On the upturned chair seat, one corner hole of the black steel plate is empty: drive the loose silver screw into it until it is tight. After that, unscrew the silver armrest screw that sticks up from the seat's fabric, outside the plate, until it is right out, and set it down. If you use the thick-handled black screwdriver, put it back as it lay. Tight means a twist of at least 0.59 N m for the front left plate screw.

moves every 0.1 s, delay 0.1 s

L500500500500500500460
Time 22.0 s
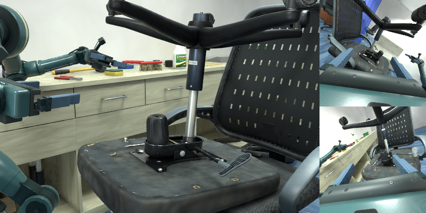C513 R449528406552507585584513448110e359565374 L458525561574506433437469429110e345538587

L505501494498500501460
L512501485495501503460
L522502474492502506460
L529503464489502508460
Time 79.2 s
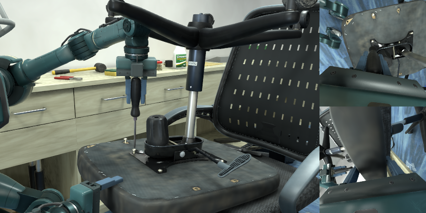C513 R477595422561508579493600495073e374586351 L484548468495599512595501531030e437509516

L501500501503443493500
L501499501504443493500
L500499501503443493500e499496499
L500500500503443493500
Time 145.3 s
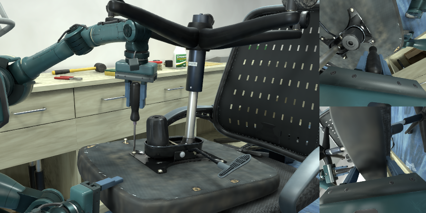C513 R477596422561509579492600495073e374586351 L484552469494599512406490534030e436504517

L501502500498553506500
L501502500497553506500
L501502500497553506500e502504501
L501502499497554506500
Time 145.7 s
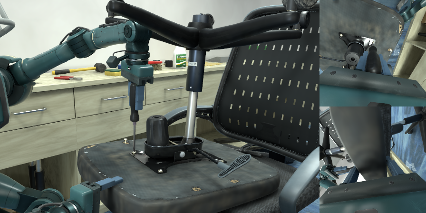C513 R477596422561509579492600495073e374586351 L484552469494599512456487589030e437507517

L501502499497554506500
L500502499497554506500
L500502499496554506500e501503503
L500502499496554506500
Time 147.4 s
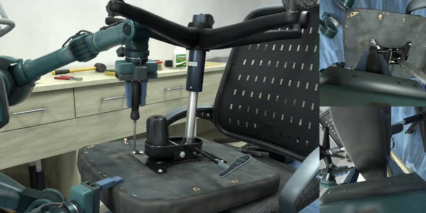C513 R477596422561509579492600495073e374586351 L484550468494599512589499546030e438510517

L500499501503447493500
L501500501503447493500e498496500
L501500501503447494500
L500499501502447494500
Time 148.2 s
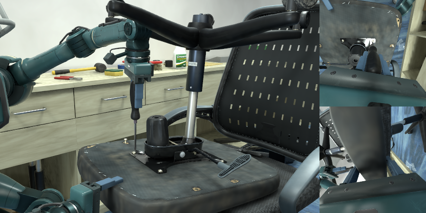C513 R477596422561509579492600495073e374586351 L484550469495599512457487589030e436506517

L499499501503447494500
L499499500503447493500
L499500501503447493500e497494500
L499499501503447493500
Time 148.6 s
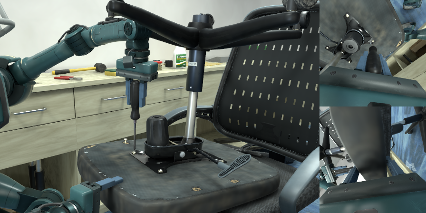C513 R477596422561509579492600495073e374586351 L484550469494599512406490534030e435504516

L499499500503446493500
L499500499502450494500e496493497
L499499500501468496500
hold
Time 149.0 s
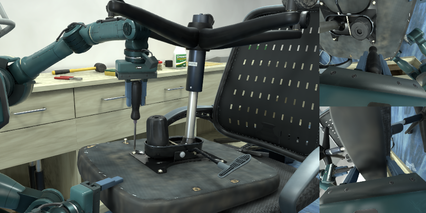C513 R477596422561509579492600495073e374586351 L484550469495599512411500455030e433501516

L500500501500498500500
L500500500
hold
hold
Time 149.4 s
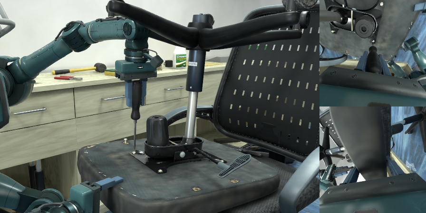C513 R477596422561509579492600495073e374586351 L484550469494599512413501451030e433501516

L499504500
L499509500
L499511501
L499512502501499500500
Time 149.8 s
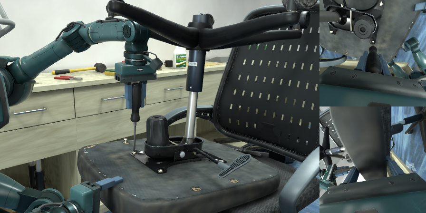C513 R477596422561509579492600495073e374586351 L483552469495599511413501451030e434501516

L499516502
L500520503501504501500
L501520503500523504500
R500499500 L501521503499544506500
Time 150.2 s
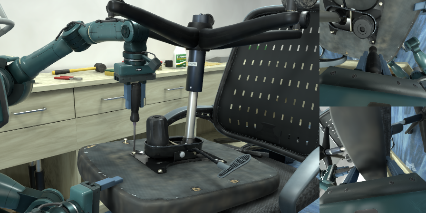C513 R477596422561509579492600495073e374586351 L483552469495599511411501454030e434501517

L501521502498556508500e507513506
L502521502498558508500e506511505
L502521502498558508500e506512504
L502521502498557508500e506513504
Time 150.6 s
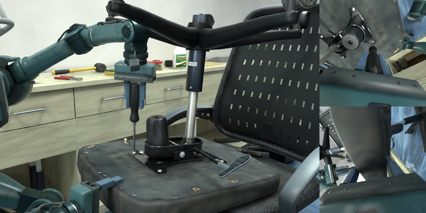C513 R477596422561509579492600495072e374586351 L483552469495599511405492530030e435504518

L502521502498558508500
L502521501498555507500
L501521502499535505500
hold
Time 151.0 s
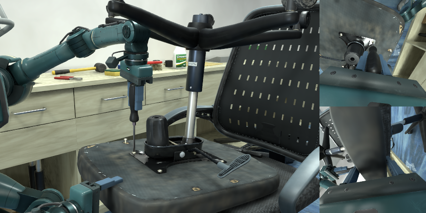C513 R477596422561509579492600495072e374586351 L483552469495599512453487587030e437507518

L501521502500503501500
hold
L502521501500504501500
L502521501499524503500
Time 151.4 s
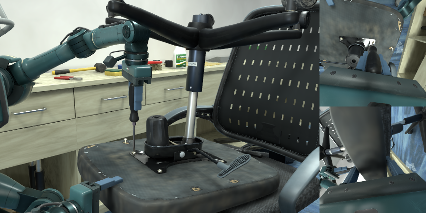C513 R477596422561509579492600495072e374586351 L483552469495599512459487591030e437507518

L501521501498545506500e505509504
L501521501497556507500e505510506
L501521500498554507500e505511504
L501521500499535505500
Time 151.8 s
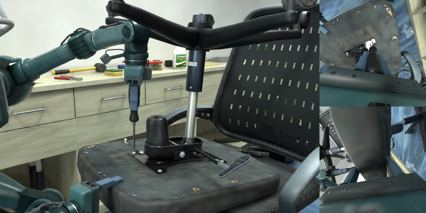C513 R477596422561509579492600495072e374586351 L483552469495599512526490596030e438509518

L502521501499515503500
hold
hold
L501521501499524503500
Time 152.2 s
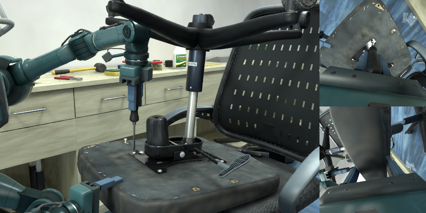C513 R477596422561509579492600495072e374586351 L484552469494599512539491592030e438509518

L500521500498547506500
L500521500497557507500e505511507
L500521501497555507500e505510507
L501521501497535505500e505510507
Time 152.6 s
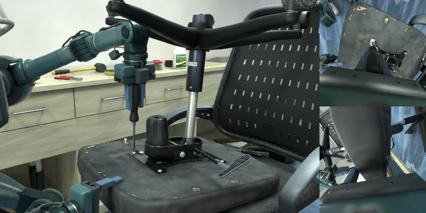C513 R477596422561509579492600495072e374586351 L483552468496599513590498545030e438510518

Le504509506
L502521501499503502500
hold
hold
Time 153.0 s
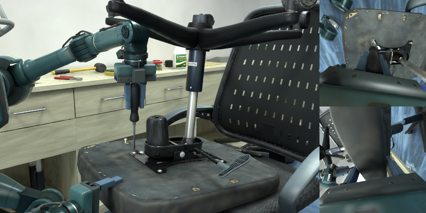C513 R477596422561509579492600495072e374586351 L483552469495599513594501533030e438511518

L500521501498523504500
L500521501497546507500
L500521501497557508500e505512508
L500520501497554508500e504510507
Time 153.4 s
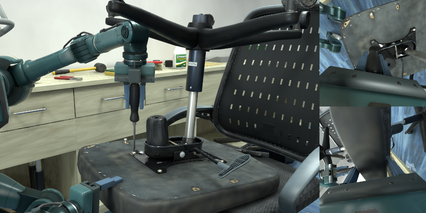C513 R477596422561509579492600495072e374586351 L483552468496599513598507483030e439512519

L500520501497536506500
hold
L500520501499503502500
hold
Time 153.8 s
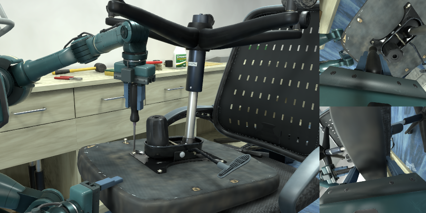C513 R477596422561509579492600495072e374586351 L483552469496599513588510453030e439512519

L501520501499504502500
L500520502498523505500
L500520502497544508500
L500520502497556509500e504512506
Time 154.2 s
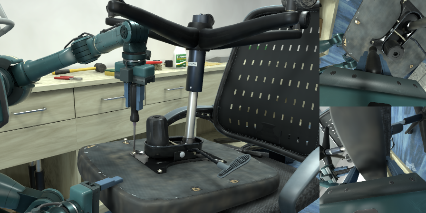C513 R477596422561509579492600495072e374586351 L483552469496599512576511436030e439513519

L500520502497554509500e504511506
L500520502498535506500e504510506
L500520502499514504500
hold
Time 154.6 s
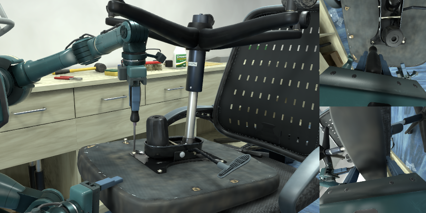C513 R477596422561509579492600495072e374586351 L483552469496599512524513404030e440514520

hold
L500520502499523505500
L500520502498546508500
L500520502498557509500e503511505
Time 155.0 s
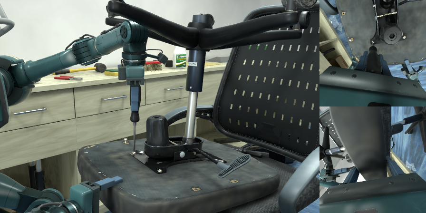C513 R477596422561509579492600495072e374586351 L483552469496599512493512401030e440515520

L500520503498554509500e503510505
L501520503498535507500
L501520503499515504500
hold
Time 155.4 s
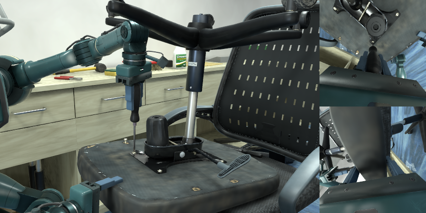C513 R477596422561509579492600495072e374586351 L483552469496599511445507417030e440515521

hold
L501516501501500502500
L501512501
L500511501
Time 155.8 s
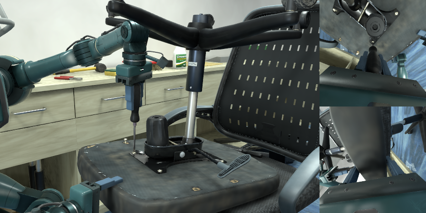C513 R477596422561509579492600495072e374586351 L483552469496599512444507418030e440515520

hold
hold
L500508501
L501504500
L501499500
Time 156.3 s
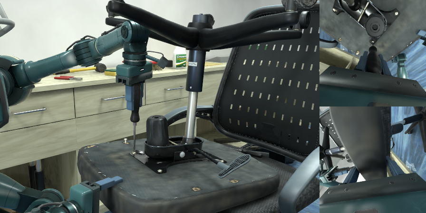C513 R477596422561509579492600495072e374586351 L483552469495599512444507418030e440515520

L500494500500496500500
L500493500501477498500
L500496499503456495500e497496498
L499500499504445493500e498495499
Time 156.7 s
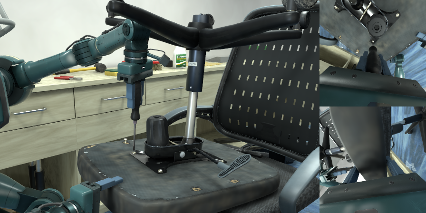C513 R477596422561509579492600495073e374586351 L483550469494599512455508411030e440514519

L499500499503443493500
L500500499503444493500
L500500499503444493500e499496498
L500500499504443493500
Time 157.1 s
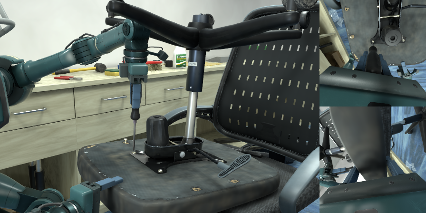C513 R477596422561509579492600495073e374586351 L483550469494599512533513407030e439513518

L500500499503442493500
L501500499503442493500e498496498
L501500500503444493500
L501499500503443493500
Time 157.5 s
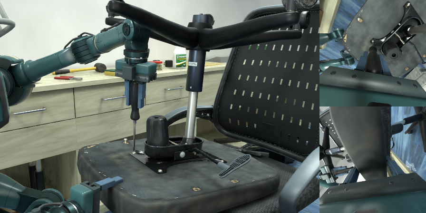C513 R477596422561509579492600495073e374586351 L484551468494599512592510462030e439512518

L501500500503443493500e498496499
L501500500503443493500
L500500500503443493500
L501500501503442493500e498496499
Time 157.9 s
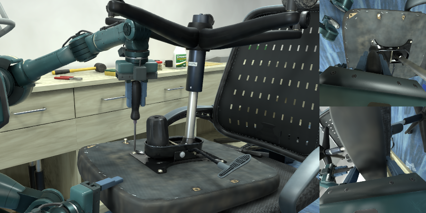C513 R477596422561509579492600495073e374586351 L484551468495599512591500542030e438510517

L501499501503443493500
L500499501503443493500
L500500502503443493500e498495500
L500500502503443493500
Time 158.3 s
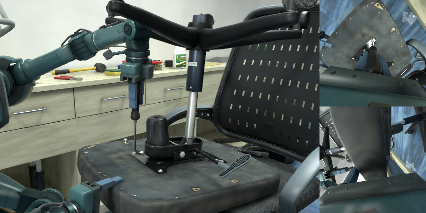C513 R477596422561509579492600495073e374586351 L484551468495599512530490595030e437509517

L500499501503442493500
L499499501503443493500e498494499
L499499501503442493500
L499499501503443493500
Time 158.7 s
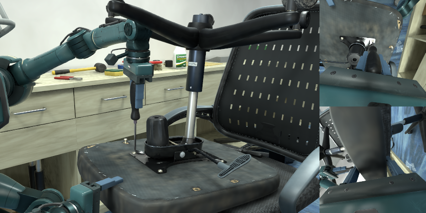C513 R477596422561509579492600495073e374586351 L484551469494599512450487586030e436507517

L499500501503443493500e497493499
L499500500503443493500
L499499500503443493500
L499499500503444493500e496493499
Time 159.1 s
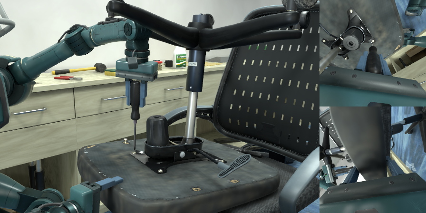C513 R477596422561509579492600495073e374586351 L484551469494599512401493509030e435504516

L499499500503447493500
L499499500502465495500
L499500500
L500500500500498500500
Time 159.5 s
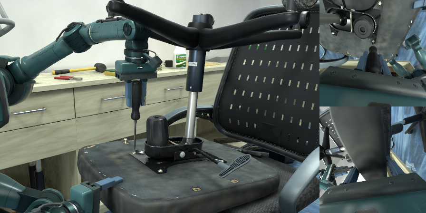C513 R477596422561509579492600495073e374586351 L484550469495599512413501451030e434502516

hold
hold
L499504500
L499508500
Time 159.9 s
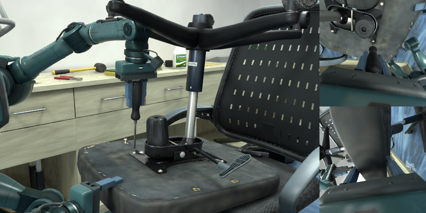C513 R477596422561509579492600495073e374586351 L484551469494599512413501450030e434502516

L499511501
L499511502
L499515503
L500519503501504501500
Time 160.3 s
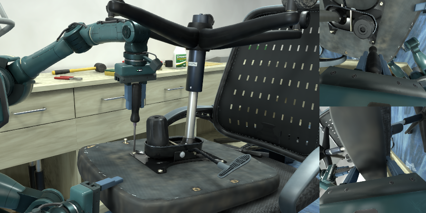C513 R477596422561509579492600495073e374586351 L483552469495599511413501450030e435502517

L500519503500523504500e503507504
L501520502499543506500e505510504
L501520502498555508500e506512505
L502520502498558508500e507513505
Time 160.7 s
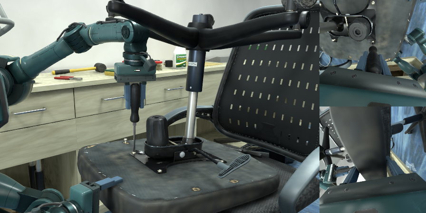C513 R477596422561509579492600495072e374586351 L483552469495599511402498478030e435503518

L502520502498558508500e506513505
L502520502498558508500e506514505
L502520502498557508500e506514505
L502520501498554507500e506512505
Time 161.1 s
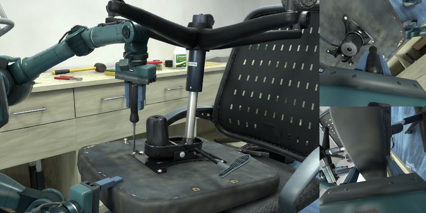C513 R477596422561509579492600495072e374586351 L483552469495599512425488565030e437506518

L502520501499536505500
hold
L502520502500503501500
hold
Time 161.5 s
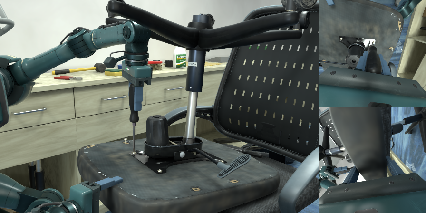C513 R477596422561509579492600495072e374586351 L483552469495599512458487590030e437507518

hold
L501520501499524503500
L501520501498547506500
L501520501497558507500e505511506
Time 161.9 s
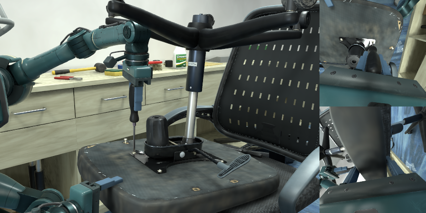C513 R477596422561509579492600495072e374586351 L483552469494599512468487594030e437508518

L501520501497553507500e505510505
L501520501498535505500
hold
L501520501500504501500
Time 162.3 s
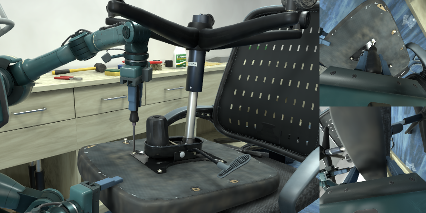C513 R477596422561509579492600495072e374586351 L483553469495599512538491592030e438509518

hold
hold
L501520501499524503500
L501520500497547506500
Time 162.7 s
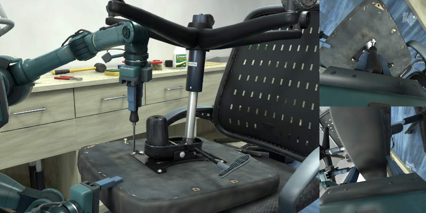C513 R477596422561509579492600495072e374586351 L483553469495599512539491592030e438509518

L501520501497557508500e504511506
L501520501497555508500e504510506
L500520500498537505500
hold
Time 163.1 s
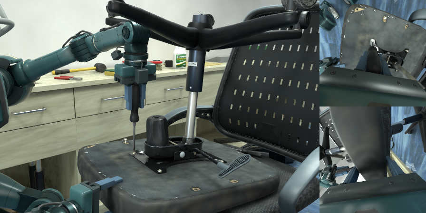C513 R477596422561509579492600495072e374586351 L483553469495599512589499546030e439511518

hold
L501519501499503502500
hold
hold
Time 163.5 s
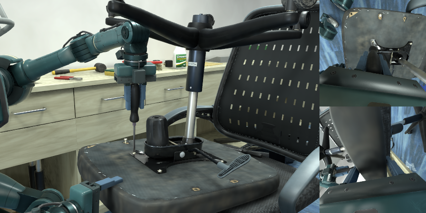C513 R477596422561509579492600495072e374586351 L483553468495599512594500535030e439511519

L500519501499520503500
L500519501498537505500
L500519501497545507500
L500519501497543507500e504510505
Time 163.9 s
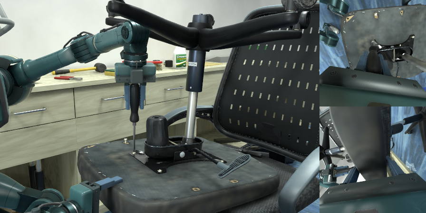C513 R477596422561509579492600495072e374586351 L483553468495599512599503512030e439512519

L500519501498529505500
L500519501499514503500
hold
hold
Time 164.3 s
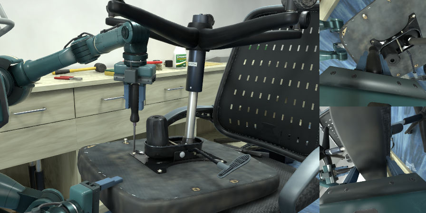C513 R477596422561509579492600495072e374586351 L483553468495599512596508475030e439512519

L500514501
R501499499500499499538 L500508500
L501503500
L500498499500503501500
L500494499
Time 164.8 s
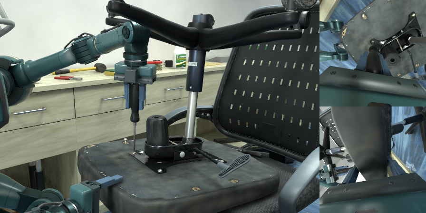C513 R477595422561508579493600495081e374586351 L483552468495599512596509473030e439513518

R499501500 L499490499
L496486500500503499500
R498501498 L488483499500506498500e496486506
R491502489 L475484496501512498500e491478513
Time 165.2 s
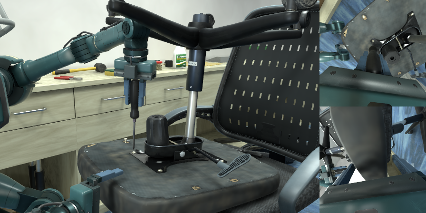C513 R477595422560508579493600495110e374586351 L483549468495599512595509470030e438511518

R483503478500500501500 L463487493502517497500e490477518
R479504472 L457489492502519496500e492482519
R479503471499499499460e475495493 L457490492501520496500e491482516
R483496476494498492460e479496495 L465492493501519496500e490484512
